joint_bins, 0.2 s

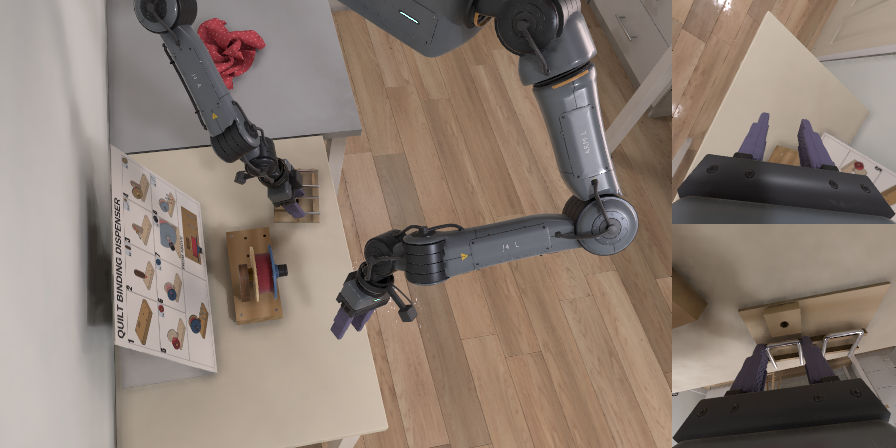R joints 45 26 -106 88 -44 -14 9, 221 -45 28, -28 31 -91, -74 -67 0, 49. L joints 19 53 -53 109 -40 -53 -6, 428 260 153, 42 1 -91, 87 -30 40, 42. Torso joints 711. Base. Camera 836 432 1299, -43 -25 -87, -63 77 9

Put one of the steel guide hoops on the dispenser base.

133 134 124 140 136 124 117 105 128 128 128 128 128 128 128 113 128 128 128 128
